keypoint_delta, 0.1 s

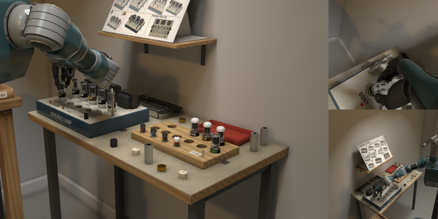R -421 442 1686, -3 100 0, 37 2 93, 22, tips 14 26 125, 24 63 126, 6 63 125, -10 42 56, -21 41 51. Base. Camera 1361, 0 31 95, 100 -1 0

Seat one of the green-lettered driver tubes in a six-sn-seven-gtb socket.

R500495499499500496503500505t500499500i499502500m500501500r500500500l500500500 B500500500
